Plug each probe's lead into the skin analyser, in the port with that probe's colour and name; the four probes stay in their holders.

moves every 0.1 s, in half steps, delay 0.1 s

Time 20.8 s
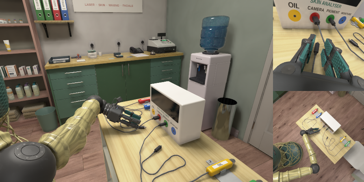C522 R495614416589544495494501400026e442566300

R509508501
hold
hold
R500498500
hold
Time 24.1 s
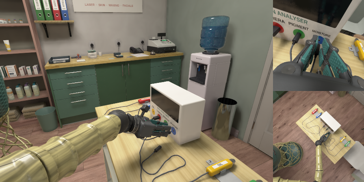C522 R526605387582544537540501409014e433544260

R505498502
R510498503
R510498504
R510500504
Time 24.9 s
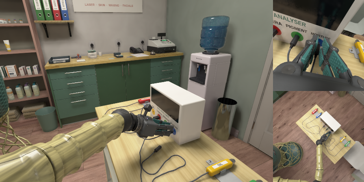C522 R529605388582544537540501409014e434543262

R516500507
R516500507500500496500
R517500506
R518500508
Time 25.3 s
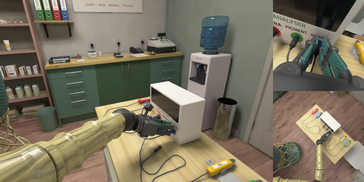C522 R530605388582544537541501409014e435543263

R517500506
hold
hold
R516500507
R517500506
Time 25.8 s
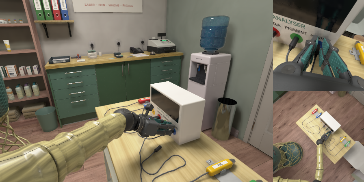C522 R530605389582544537541501409014e435543263

hold
hold
R507500501501500497500
R500500500500500500500
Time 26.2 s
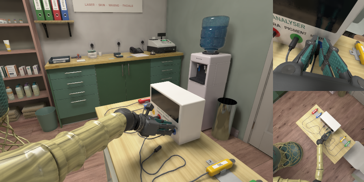C522 R531605389582544537541501409014e435543264

R497500499
hold
hold
R498500501500500500520
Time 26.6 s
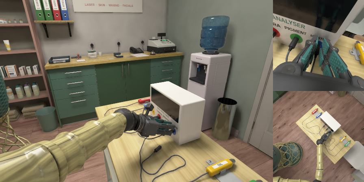C522 R530605389582544537541501409014e435543263

hold
hold
hold
hold
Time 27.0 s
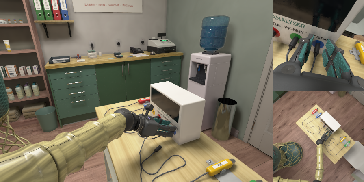C522 R530605388582544537540501409034e435543263

hold
R484478493500498500500
R467458481500496500500
R450454462500484500500
R442468446500470500500
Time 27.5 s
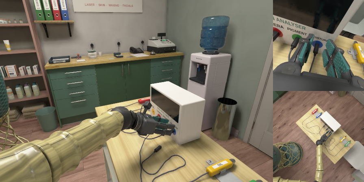C522 R527601387582544538542501409034e433540259

R444500436500464500500
R449530436500462500500
R460546447500468500500
R472542462500476500500
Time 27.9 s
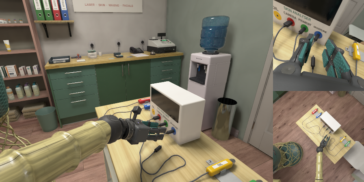C522 R515599374571544556562500421034e422533242

R484528481501486502500
hold
hold
hold
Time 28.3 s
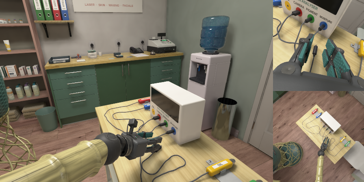C522 R511605369564543564570501429034e417534237

R508516510
R516532519
R517540521
R514536514
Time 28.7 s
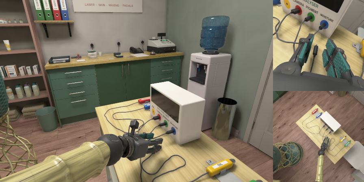C522 R513609371564544564570501429034e418537240

R507528506499500498500
R501520504
R500512504
hold
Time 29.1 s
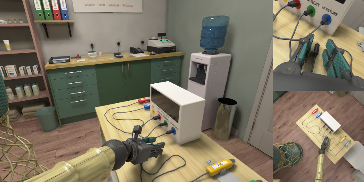C522 R515615373564543564570501429034e419543243

hold
hold
hold
R500500500500500500466
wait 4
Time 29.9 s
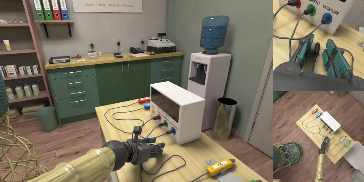C522 R515616373564543563570501429034e419543243

hold
hold
hold
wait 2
R501474502500502500500
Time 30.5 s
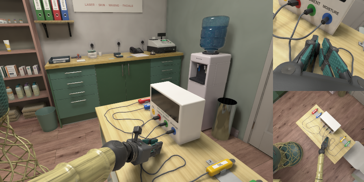C522 R515616373564543563570501429014e419543243

R500446504500504500500
R495426519498508501500
R491420538498514501500
R485438566500516500500
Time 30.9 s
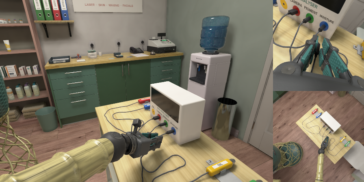C522 R515606374566543561568500427014e421537242

R480466590500516500500
R478484601500518500500
R477492604500518500500
R475496605500516500500
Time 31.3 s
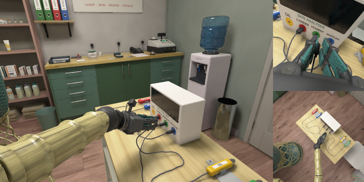C522 R511597391573544553558500419014e430536253

R477496604499516498500
R479498603500518500500
R481506602500518500500
R491520592500516500500e529546600
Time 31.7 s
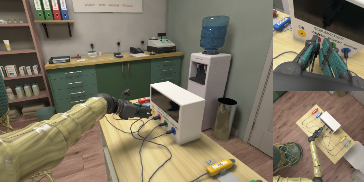C522 R506596413579544543548500412014e440543273

R502532575499512498500
R508536553502508499500
R511532532502504499500
R506520515500502500500
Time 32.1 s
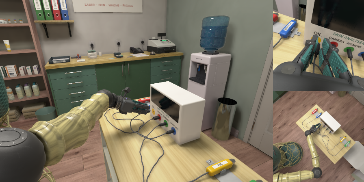C522 R506602430582544535539501408014e445551292

R501506504
hold
hold
R507500501
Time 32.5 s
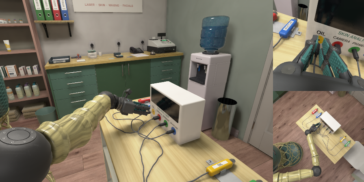C522 R507605432583544535538501408014e445553295

R513500506500498500500
R513500506
R510500504
R509500505
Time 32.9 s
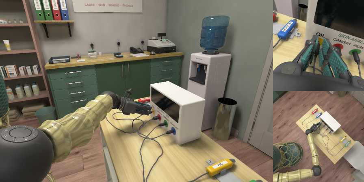C522 R510605433582544535539501408014e446553296

R509498505
R511498506
R516500507501500497500
R516500509
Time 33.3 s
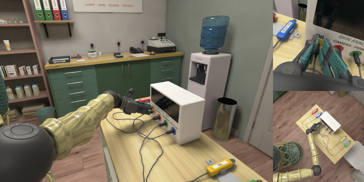C522 R511605433582545535539501408014e446552297

R518500508
R518500508
R517500506
hold
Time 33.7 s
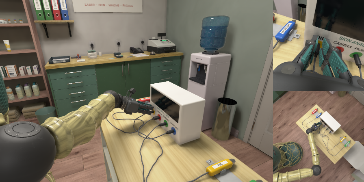C522 R512605434582545535539501408014e446552298

hold
R508500503501500497500
R500500500
R498500501500500500500
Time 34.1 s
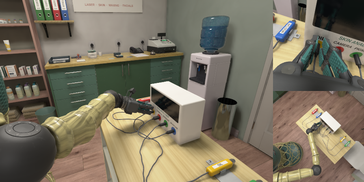C522 R512605434582545535539501408014e446552298

hold
hold
hold
R500500500500498500520
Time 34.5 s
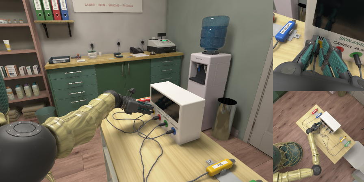C522 R512605434582545535539501408014e447552298

hold
hold
hold
hold
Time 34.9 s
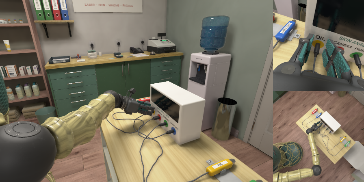C522 R512605434582545535539501408034e446552297

hold
R487480494
R472460490
R459442484498502505500
R451434481494502513500
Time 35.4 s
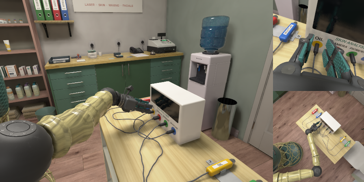C522 R508600432582545535539501408034e447550295

R448430478491502521500
R446432478489502526500
R446436478487502527500
R450444481488500524500
